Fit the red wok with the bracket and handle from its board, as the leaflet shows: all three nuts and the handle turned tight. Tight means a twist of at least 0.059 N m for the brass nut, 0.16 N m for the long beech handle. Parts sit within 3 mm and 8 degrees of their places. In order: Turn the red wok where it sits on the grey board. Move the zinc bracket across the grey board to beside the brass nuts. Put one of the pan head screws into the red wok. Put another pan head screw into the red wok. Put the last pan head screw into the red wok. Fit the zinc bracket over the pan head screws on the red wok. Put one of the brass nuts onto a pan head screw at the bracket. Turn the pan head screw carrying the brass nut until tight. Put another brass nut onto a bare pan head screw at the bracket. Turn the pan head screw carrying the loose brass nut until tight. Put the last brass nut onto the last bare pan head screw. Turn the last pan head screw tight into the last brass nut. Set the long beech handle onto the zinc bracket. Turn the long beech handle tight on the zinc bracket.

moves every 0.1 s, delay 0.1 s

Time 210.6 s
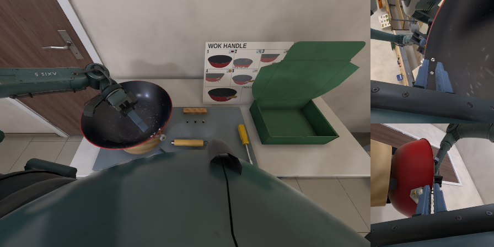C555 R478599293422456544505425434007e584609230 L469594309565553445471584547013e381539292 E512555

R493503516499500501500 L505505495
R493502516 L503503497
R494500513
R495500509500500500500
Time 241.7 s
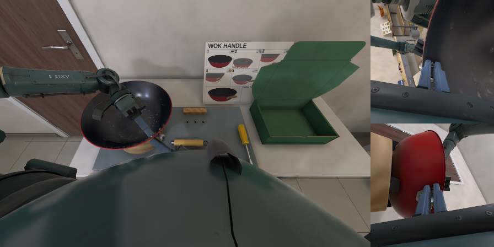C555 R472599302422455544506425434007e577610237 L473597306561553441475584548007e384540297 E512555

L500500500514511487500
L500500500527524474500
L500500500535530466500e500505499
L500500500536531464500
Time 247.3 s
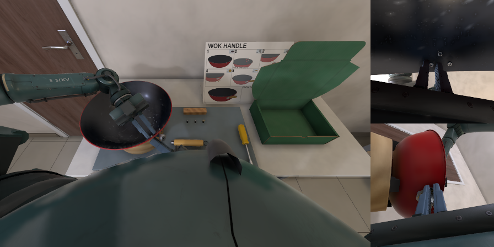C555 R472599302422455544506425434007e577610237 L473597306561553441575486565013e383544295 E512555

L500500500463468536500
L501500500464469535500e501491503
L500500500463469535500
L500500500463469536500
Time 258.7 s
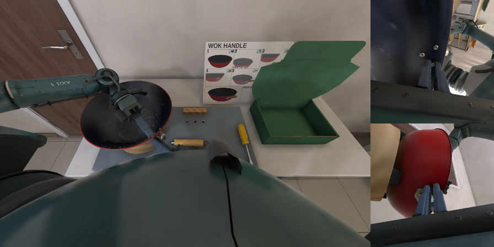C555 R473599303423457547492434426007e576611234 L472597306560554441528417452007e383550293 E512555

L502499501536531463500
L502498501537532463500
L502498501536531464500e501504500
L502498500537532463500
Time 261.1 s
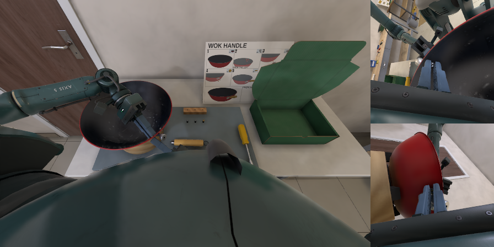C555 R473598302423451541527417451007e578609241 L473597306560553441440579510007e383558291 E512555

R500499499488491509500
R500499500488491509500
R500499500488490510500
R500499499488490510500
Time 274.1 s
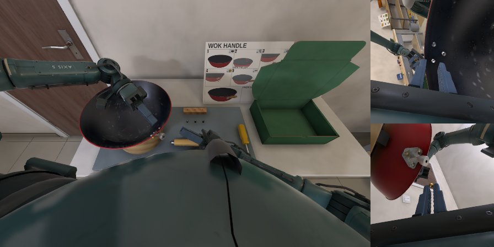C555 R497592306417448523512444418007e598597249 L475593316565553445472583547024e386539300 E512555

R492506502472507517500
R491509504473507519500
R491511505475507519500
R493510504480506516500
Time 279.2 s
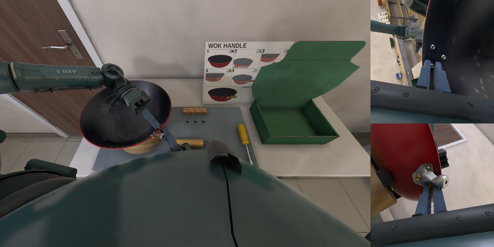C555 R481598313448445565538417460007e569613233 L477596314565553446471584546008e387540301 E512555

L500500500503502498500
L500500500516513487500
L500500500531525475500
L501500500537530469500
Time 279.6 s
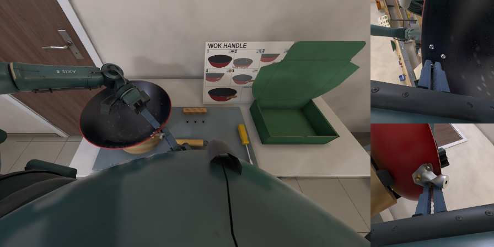C555 R481598313448445565538417460007e569613233 L477596314565553446481580557007e387541300 E512555

L501499500538531467500
L501499499539532467500
L501499499539531467500
L501499499539532466500
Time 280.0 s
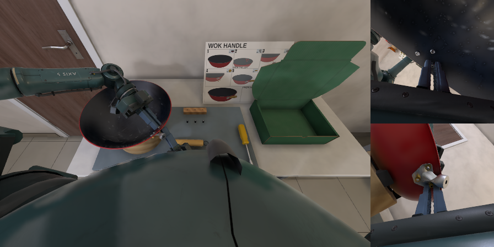C555 R481598313448445565538417460007e569613233 L477596314565554446543532584007e386544299 E512555

L501499499539532467500e500505499
L501499499539532468500
L501499499539532467500
L501499499538532467500
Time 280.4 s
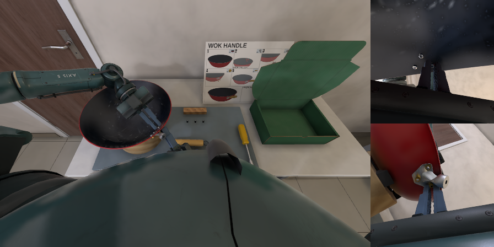C555 R481597313448444565538417460007e569613233 L477596314565554446576460551007e386547298 E512555

L500499499538531467500
L500499499539532467500
L500499499539532467500
L501499499539532467500e500503499
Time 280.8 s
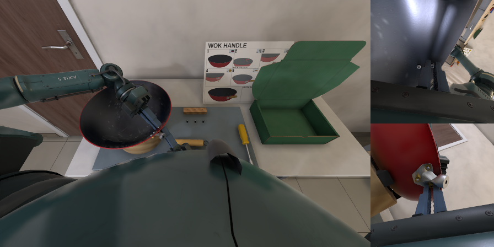C555 R481597313448445565538417460007e569613233 L477596314565554446553417481007e385550297 E512555

L501499499539532467500
L500499499538532467500
L500500499538532467500
L500500499539532467500
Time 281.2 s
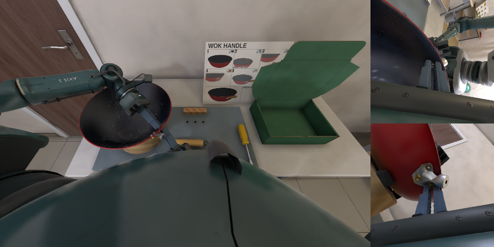C555 R481598313448445565538417460007e569613233 L477596314565554446491436424007e385553296 E512555

L500500500538531468500
L501500500539532468500
L501500500540532467500
L501500500539531467500e501505499
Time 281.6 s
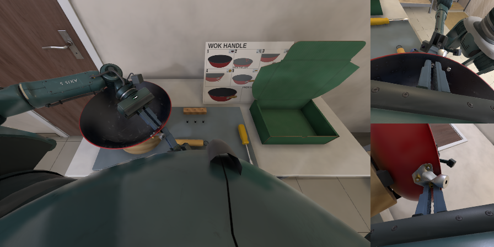C555 R481598313448445565538417460007e569613233 L477596314565554446435502424007e386556295 E512555

L501500500538531468500
L501500500538531468500
L501500500536529470500
L501500500524519480500
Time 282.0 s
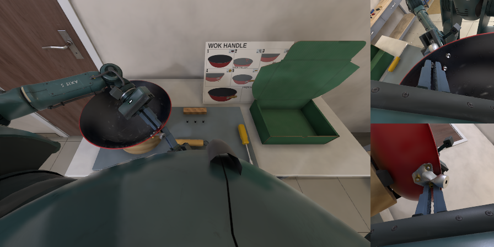C555 R481598313448445565538417460007e569613233 L477596314565554446428566479007e386559294 E512555

L501499500509507492500
hold
hold
L501499500499500499510
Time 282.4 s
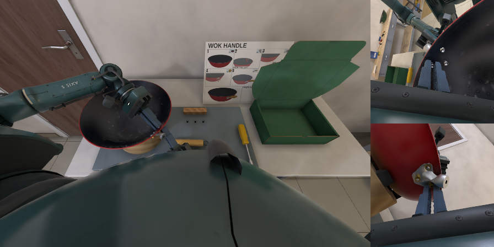C555 R481598313448445565538417460007e569613233 L477596314565554446439579506007e386560294 E512555

L501499500499500499506
hold
hold
L500501500497497503500
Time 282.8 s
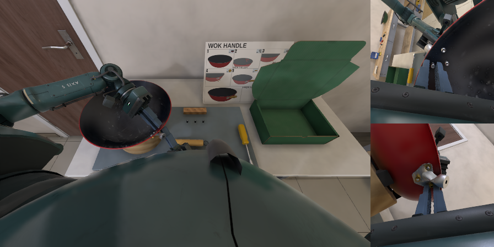C555 R481598313448445565538417460007e569613233 L477596314565553446440580506013e386560294 E512555

L500501500484487514500
L499500501469475525500
L499500501462469531500e498490502
L499500501461469532500
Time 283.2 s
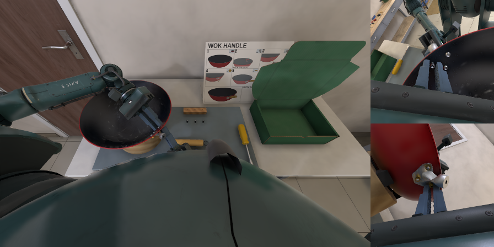C555 R481598313448445565538417460007e569613233 L477596314565553446426558467013e386559294 E512555

L500500500461469533500
L500500500460468533500
L500500500461469532500
L499500500461469532500
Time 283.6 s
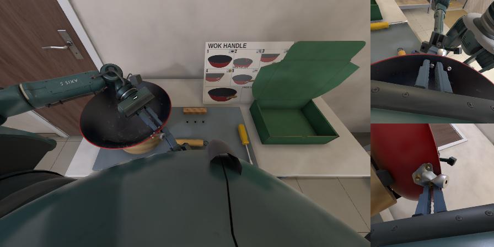C555 R481598313448445565538417460007e569613233 L477596314565553446442489419013e386556295 E512555

L500500500461468532500
L500500500461469532500e499490503
L500500500461469532500
L499500501461469532500
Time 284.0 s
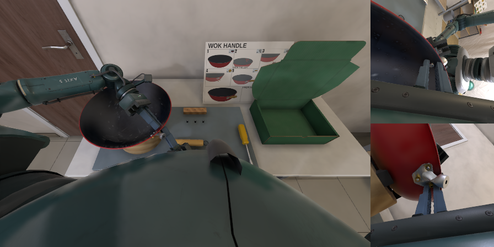C555 R481597313448445565538417460007e569613233 L477596314565553446501428431013e386553296 E512555

L499500500461469532500
L500500500461468533500
L500500500461468533500
L500500500461469533500
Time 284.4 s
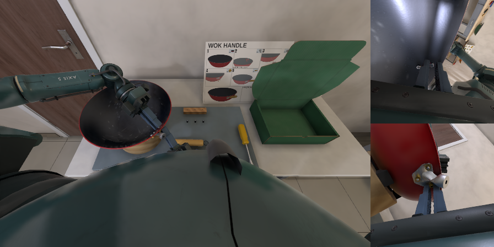C555 R481597313448445565538417460007e569613233 L477596314565553446559420493013e385550297 E512555

L499500500461469532500
L500500501461468532500
L500500501461468532500e501491503
L500500500461469532500
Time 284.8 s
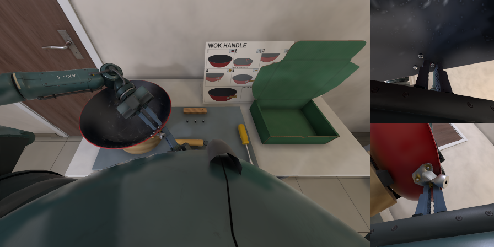C555 R481597313448445565538417460007e569613233 L477596314565553446574470561013e386547298 E512555

L499500500461469532500
L499501500461469532500
L500501500460469533500
L500500500461469532500
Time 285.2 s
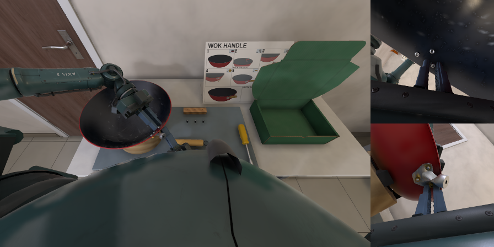C555 R481598313448445565538417460007e569613233 L477596314565553446535543584013e386544299 E512555

L500500500461468533500e501488503
L499500500464470531487
L500500500477482519500
L500500500491493507500
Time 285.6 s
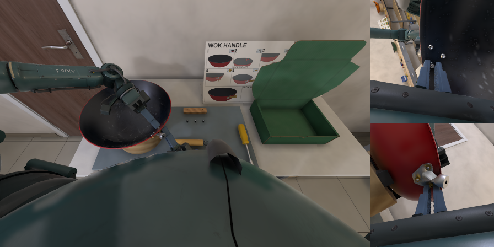C555 R481597313448445565538417460007e569613233 L477596314565554446473582550008e387540300 E512555

hold
L500500500503502497500
L500500500516514486500
L500500500530525474500
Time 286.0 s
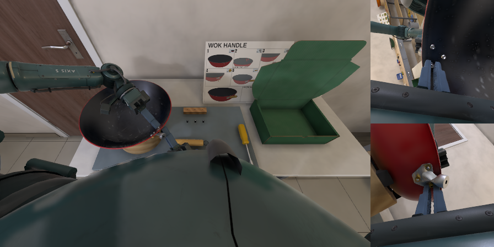C555 R481597313448445565538417460007e569613233 L477596314565553446475582551007e387540300 E512555

L501500500538530469500
L501499500539531468500
L501499500539532467500
L501499500539532467500
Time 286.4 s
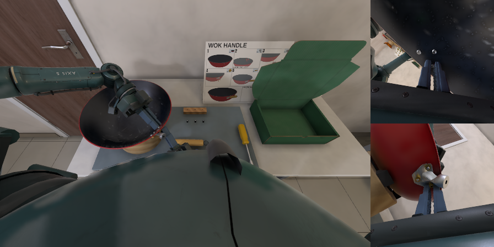C555 R481597313448444565538417460007e569613233 L477596314565554446537540584007e386543299 E512555

L501499499539531467500
L501499499539531467500e499503498
L500499499539532467500
L501499499539532468500
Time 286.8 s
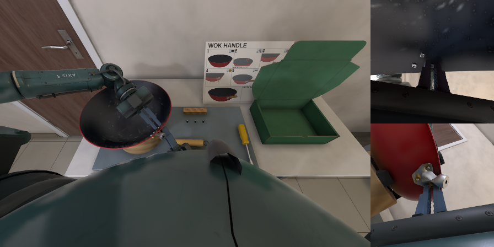C555 R481597313448444565538417460007e569613233 L477596314565554446574468558007e386546298 E512555

L501499499539532467500
L501499499538532467500
L500499499538532467500
L500499499538531467500
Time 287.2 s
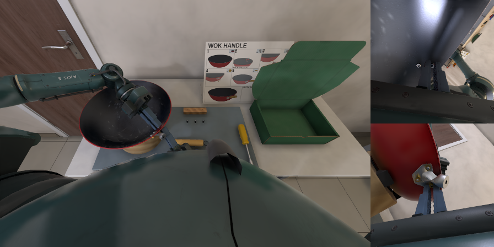C555 R481597313448445565538417460007e569613233 L477596314565554446558419489007e386549297 E512555

L500499499539532467500
L500499499539532467500
L500500499538532467500e500503499
L500500500539532467500
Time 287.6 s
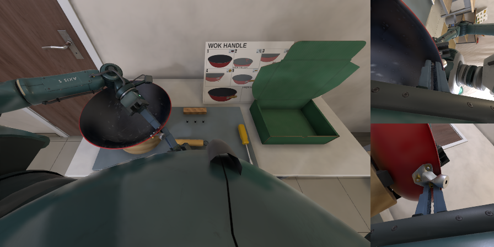C555 R481597313448445565538417460007e569613233 L477596314565554446499430429007e385553296 E512555

L500500500539532468500
L500500500539532467500
L500500500539532467500
L500500500539531467500
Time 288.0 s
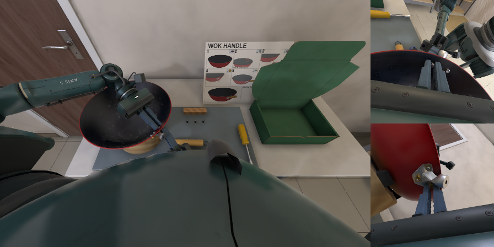C555 R481598313448445565538417460007e569613233 L477596314565553446440492420007e386555296 E512555

L501500500539531468500
L501500500539531468500
L501500500539531468500
L501500500536529470500e501504499
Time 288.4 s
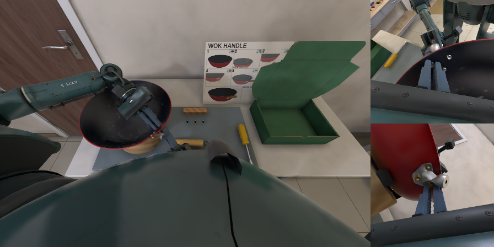C555 R481598313448445565538417460007e569613233 L477596314565554446426560470007e386558294 E512555

L501500500523519480500
L501499500509507492500
hold
hold
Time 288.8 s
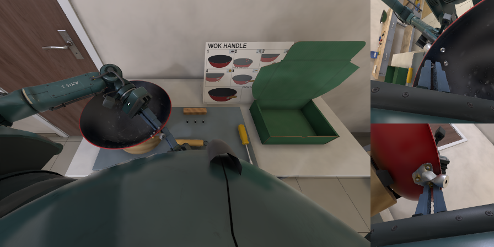C555 R481598313448445565538417460007e569613233 L477597314565554446439579506007e386560294 E512555

L501499500499500500510
L501499500499500500506
hold
hold
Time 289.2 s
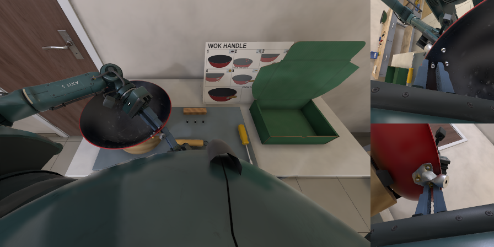C555 R481598313448445565538417460007e569613233 L477596314565554446439579506014e386560294 E512555

L500501501497497502500
L500500501484487513500
L499500501469476525500
L499500500462469531500
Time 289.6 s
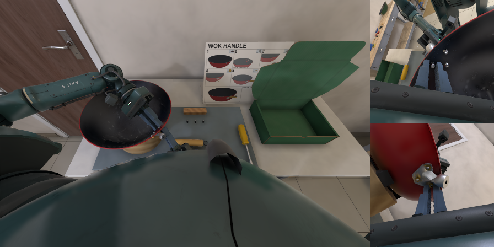C555 R481598313448445565538417460007e569613233 L477596314565553446430570486013e386560294 E512555

L499500500461468532500
L500500500461469532500
L500500500460468533500
L500500500460468533500
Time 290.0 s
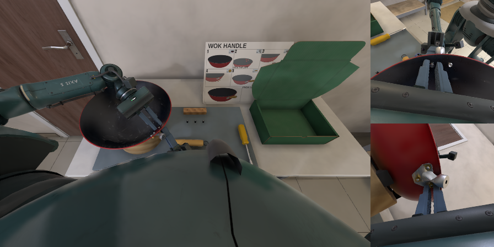C555 R481598313448445565538417460007e569613233 L477596314565553446433508427013e386557295 E512555

L500500500461469532500e499490503
L500501500460468532500
L499500501460468533500
L499500501461469533500
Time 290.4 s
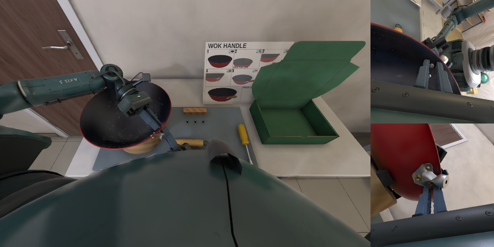C555 R481598313448445565538417460007e569613233 L477597314565553446484440422013e385553296 E512555

L500500500461469532500
L500500500461468532500
L499500500461469532500
L500500500461469532500
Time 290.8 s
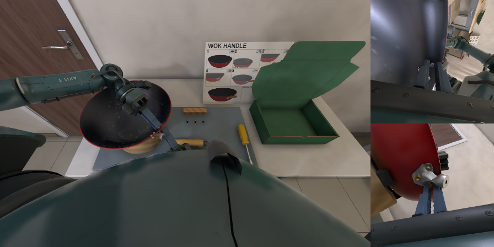C555 R481598313448445565538417460007e569613233 L477596314565553446548416475013e386551297 E512555

L500500500461469532500e500490503
L500500500461468533500
L499500500461469533500
L500500500461469532500
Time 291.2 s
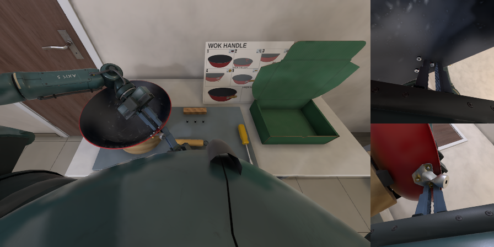C555 R481598313448445565538417460007e569613233 L477596314565553446576454546013e386547298 E512555

L500501501461469532500
L500501500461469532500
L500500500461469532500
L500500500461469533500
